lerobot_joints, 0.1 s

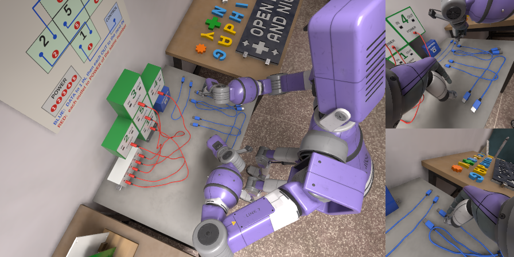R joints 50 18 -42 102 -12 -106 112, 526 -151 67, 33 11 -94, 30 -95 -1, 3, tips 15 34 125, 16 59 125, 6 44 74, -10 40 67. L joints 111 56 -127 139 17 -47 88, 346 88 99, -8 -16 -98, -88 47 0, 13, tips 15 -27 125, 15 -66 125, 6 -43 75, -10 -40 66. Torso joints 441. Base. Camera 326 401 1094, 15 -32 -93, -91 -41 -1
{"right_j1.pos": 50.1, "right_j2.pos": 17.7, "right_j3.pos": -41.8, "right_j4.pos": 101.7, "right_j5.pos": -12.0, "right_j6.pos": -105.7, "right_j7.pos": 112.0, "right_grip.pos": 3, "right_thumb_x.pos": 14.8, "right_thumb_y.pos": 33.6, "right_thumb_z.pos": 124.7, "right_index_x.pos": 15.6, "right_index_y.pos": 59.3, "right_index_z.pos": 125.4, "right_middle_x.pos": 5.7, "right_middle_y.pos": 44.1, "right_middle_z.pos": 74.5, "right_ring_x.pos": -10.0, "right_ring_y.pos": 40.3, "right_ring_z.pos": 66.6, "left_j1.pos": 111.2, "left_j2.pos": 56.2, "left_j3.pos": -126.6, "left_j4.pos": 138.8, "left_j5.pos": 17.2, "left_j6.pos": -46.9, "left_j7.pos": 88.3, "left_grip.pos": 13, "left_thumb_x.pos": 15.1, "left_thumb_y.pos": -26.8, "left_thumb_z.pos": 124.8, "left_index_x.pos": 15.3, "left_index_y.pos": -65.6, "left_index_z.pos": 125.2, "left_middle_x.pos": 6.1, "left_middle_y.pos": -43.3, "left_middle_z.pos": 74.8, "left_ring_x.pos": -9.8, "left_ring_y.pos": -40.1, "left_ring_z.pos": 66.2, "t1.pos": 441.0, "forward.pos": 0.0, "left.pos": 0.0, "turn_left.pos": 0.0}

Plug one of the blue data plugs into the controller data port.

{"right_j1.pos": 49.1, "right_j2.pos": 13.0, "right_j3.pos": -42.6, "right_j4.pos": 96.9, "right_j5.pos": -16.5, "right_j6.pos": -108.4, "right_j7.pos": 117.7, "right_grip.pos": 4, "right_thumb_x.pos": 14.9, "right_thumb_y.pos": 34.0, "right_thumb_z.pos": 124.7, "right_index_x.pos": 15.7, "right_index_y.pos": 59.8, "right_index_z.pos": 125.5, "right_middle_x.pos": 5.7, "right_middle_y.pos": 43.9, "right_middle_z.pos": 74.3, "right_ring_x.pos": -10.0, "right_ring_y.pos": 41.1, "right_ring_z.pos": 66.0, "left_j1.pos": 111.2, "left_j2.pos": 56.2, "left_j3.pos": -126.6, "left_j4.pos": 138.7, "left_j5.pos": 17.2, "left_j6.pos": -46.9, "left_j7.pos": 88.3, "left_grip.pos": 13, "left_thumb_x.pos": 15.1, "left_thumb_y.pos": -26.3, "left_thumb_z.pos": 124.5, "left_index_x.pos": 14.5, "left_index_y.pos": -66.1, "left_index_z.pos": 124.9, "left_middle_x.pos": 5.6, "left_middle_y.pos": -43.2, "left_middle_z.pos": 74.0, "left_ring_x.pos": -9.8, "left_ring_y.pos": -40.0, "left_ring_z.pos": 66.7, "t1.pos": 441.0, "forward.pos": 0.0, "left.pos": 0.0, "turn_left.pos": 0.0}
